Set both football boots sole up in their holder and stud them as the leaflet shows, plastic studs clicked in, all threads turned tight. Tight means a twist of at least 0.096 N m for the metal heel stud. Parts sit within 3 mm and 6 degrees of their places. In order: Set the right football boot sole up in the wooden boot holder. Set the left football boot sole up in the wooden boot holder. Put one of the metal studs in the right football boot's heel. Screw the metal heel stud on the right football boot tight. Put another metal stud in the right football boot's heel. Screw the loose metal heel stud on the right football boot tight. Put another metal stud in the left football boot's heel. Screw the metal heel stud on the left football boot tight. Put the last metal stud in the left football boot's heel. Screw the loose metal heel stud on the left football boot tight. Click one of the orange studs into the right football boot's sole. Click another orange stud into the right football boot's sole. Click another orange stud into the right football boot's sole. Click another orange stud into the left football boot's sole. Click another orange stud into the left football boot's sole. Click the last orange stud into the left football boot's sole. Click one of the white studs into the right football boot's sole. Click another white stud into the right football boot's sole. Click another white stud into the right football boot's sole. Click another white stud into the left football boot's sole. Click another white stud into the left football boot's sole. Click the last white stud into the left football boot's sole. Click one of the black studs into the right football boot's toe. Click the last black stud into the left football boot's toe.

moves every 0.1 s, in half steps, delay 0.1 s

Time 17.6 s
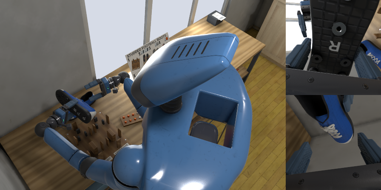C552 R430808487413512453483402507094e525815449 L417810464551532580473594480087e452794369

R480506538499518467500 L512542488474504523500
R483506536501518468500 L510542487474504523500
R483506534500518470500 L510542485474502523500
R483504534500518470500 L510542485474502523500
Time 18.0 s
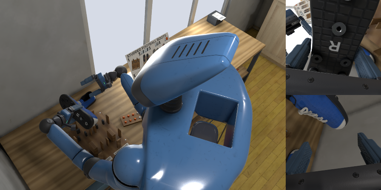C552 R426809495413534464460409511094e521814454 L420820461545556570457582462087e455796370

R485504534501518468500 L512542486474502523500
R485506534501518468500 L511540483472502522500
R485506534501518468500 L510540485472502522500
R485504534499518467500 L508538485474502523500
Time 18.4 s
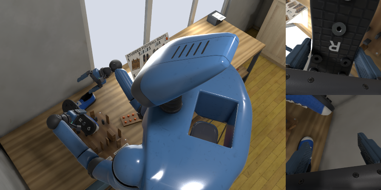C552 R422811503419554476442421518094e515811460 L422830458534576556443564448087e460798371

R485504534499518467500 L508538485474502523500
R487504532501518468500 L509538483474502523500
R487504532500518470500 L509538483474502523500
R487504532500516470500 L511538483472502522500
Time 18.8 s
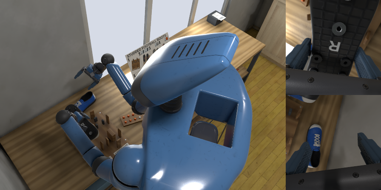C552 R419812511433573486427438528094e506806466 L424839455520590538433541438087e464800373

R489502535501516468500 L511536483472504522500
R489502535501518468500 L508534485475504521500
R489502533499518467500 L506532485477502521500
R487502531499518467500 L506528487479500517500
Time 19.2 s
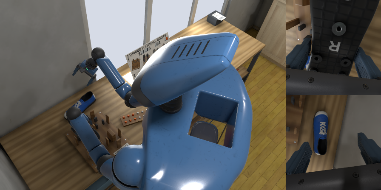C552 R416813519451587494419457539094e496799473 L426848451504598518427516434087e469800375

R487500532501518468500 L505518491486502512500
R489500533501518468500 L503510494493502507500
R489500531501518468500 L503502496497500504500
R489500531500516470500 L502498498
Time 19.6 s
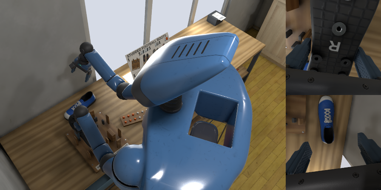C552 R414814526474596498416479551094e485788479 L427852449494600507425501433087e472801377

R490498529500516472500
R492498525501514476500
R495498518503510482500
R497498510501506490500
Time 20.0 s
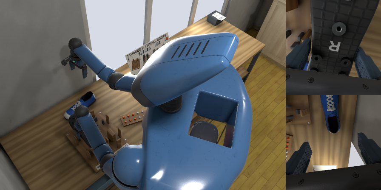C552 R411814533495600499420497561094e474773484 L427853449494600507426500433087e472801377

hold
R502498500500500500500
hold
hold
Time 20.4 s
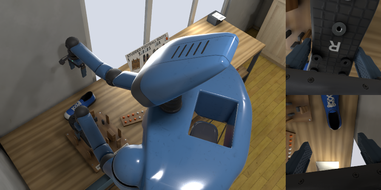C552 R411814534500600500422500563094e472769485 L427853449494600507426500433087e472801377

L500498500
hold
hold
R500498498 L500498500
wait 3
L502516500498500500500
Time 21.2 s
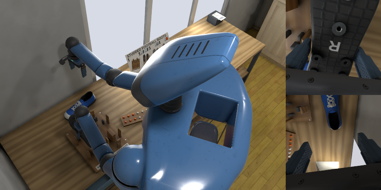C552 R411814534500600500422500563094e472769485 L427853449494600507426500433087e472801377

L504534501
L504544501
L504548501
L502550498
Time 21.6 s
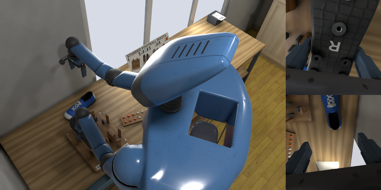C552 R411814534500600500422500563094e472769485 L427859449494600506425499433087e472800377

L502546498
L500540500
L500532500
L500524500
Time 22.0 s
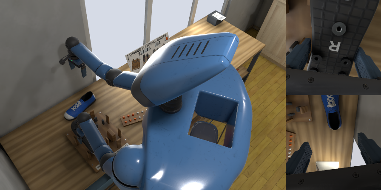C552 R411814534500600500422500563094e472769485 L427870449494600506425500433087e472800378

L500520500
L502518500
L502516498
hold
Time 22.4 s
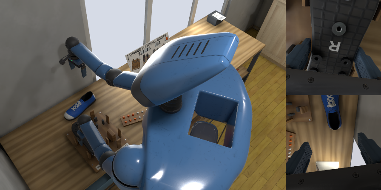C552 R411814534500600500422500563094e472769485 L427876449494600506426500433087e471799379

hold
hold
L500502498500500498510
hold
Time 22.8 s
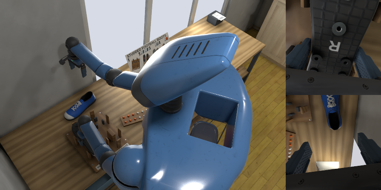C552 R411814534500600500422500563094e472769485 L427877449494600506426500433087e471799379

hold
hold
hold
hold
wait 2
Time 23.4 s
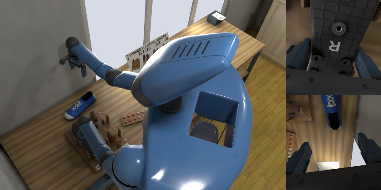C552 R411814534500600500422500563094e472769485 L427877449495600506426500433087e471799379

L500496500
L500478500
L502456500
L500432500
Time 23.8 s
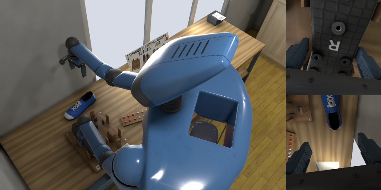C552 R411814534500600500422500563094e472769485 L427875449495600506426500433094e471799379

L498412498504502503500
L491404491514502504500
L485404482522504503500
L481402477528506504500
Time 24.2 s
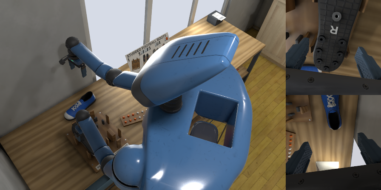C552 R411814534500600500422500563094e472769485 L427857448493599511425502434094e473803374

L479402477532506505500
L477404474532506505500
L477402474532506505500
L477402476534506505500
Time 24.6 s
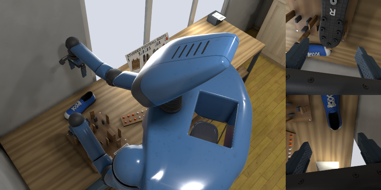C552 R411814534500600500422500563094e472769485 L422835443491594534422514439094e475808364

L479402477533506507500
L479400475533506507500
L477400474534506505500
L477400474534508505500
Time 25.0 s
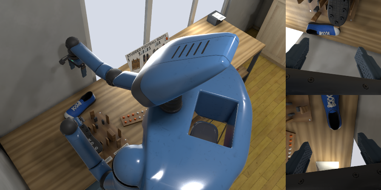C552 R411814534500600500422500563094e472769485 L418813437489582557418525448094e473809358

L479398475534508505500
L480398473534506505500
L480398473533506507500
L480398473533506507500
